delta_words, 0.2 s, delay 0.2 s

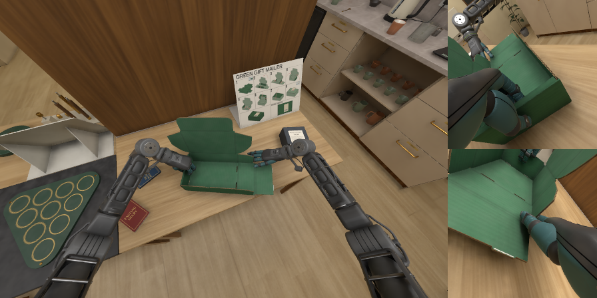R 217 718 318, 0 100 -1, -97 1 25, 30, tips 56 104 74, 27 143 97, 5 153 102, -17 145 97. L -179 677 267, 5 100 2, -99 5 11, 3, tips 16 -39 123, 24 -57 124, 5 -57 122, -11 -43 55. Base. Head 0 60. Camera 1505, 0 87 50, 100 0 0

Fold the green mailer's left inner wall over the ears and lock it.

R left 21 up 9 near 49 close 1t500501500i500500500m500500500r500500500 L right 3 down 18 near 5 tipnear 1 close 3t503469484i498510496m500507497r500501501 E500500
